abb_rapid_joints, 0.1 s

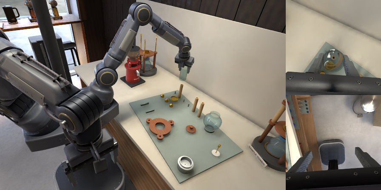R joints -33 38 -14 75 -11 76 25, 511 -57 318, 0 0 -100, 0 -100 0, 110. L joints 70 15 -3 88 -30 41 56, 149 729 240, -14 40 -91, 94 34 0, 49. Torso joints 579. Base. Camera 789 -118 781, -63 50 -60, 59 80 4
T_ROB_R: MoveAbsJ [-33.0,38.1,-13.7,74.8,-10.5,75.7,24.9], vmax, fine, tool0;
T_ROB_R: g_MoveTo 110.0;
T_ROB_L: MoveAbsJ [69.7,14.9,-3.1,88.1,-30.2,40.8,55.7], vmax, fine, tool0;
T_ROB_L: g_MoveTo 48.5;
Set_torso [579.2];
Set_base [0.0,0.0,0.0];

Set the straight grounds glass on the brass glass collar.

T_ROB_L: MoveAbsJ [75.2,15.5,-4.9,84.6,-24.9,42.0,50.7], vmax, fine, tool0;
T_ROB_L: g_MoveTo 38.6;
